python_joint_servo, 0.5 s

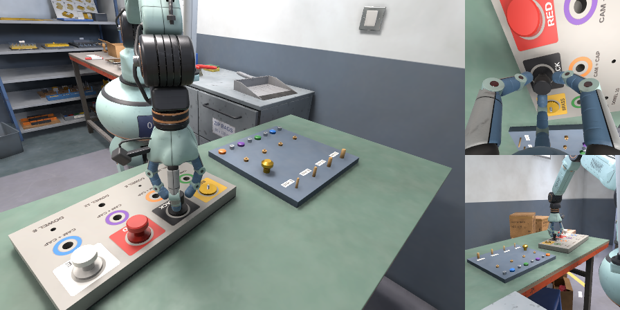R joints 15 42 87 3 43 -170, 533 -151 66, 1 0 -100, -89 45 -1, 35, tips 0 -26 147, 22 13 147, -22 13 146. Torso joints 282. Base. Camera 922 -316 383, -70 53 -47, 59 81 4
arm.servo_j([0.266, 0.740, 1.516, 0.048, 0.753, -2.968])
arm.gripper.move(0.035)
arm.move_thumb(0.000, -0.026, 0.147)
arm.move_index(0.022, 0.013, 0.147)
arm.move_middle(-0.022, 0.013, 0.146)
torso.move(0.282)
base.move(0.000, 0.000, 0.000)

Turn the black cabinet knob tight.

arm.gripper.move(0.024)
arm.move_thumb(0.000, -0.020, 0.147)
arm.move_index(0.017, 0.010, 0.147)
arm.move_middle(-0.018, 0.011, 0.146)
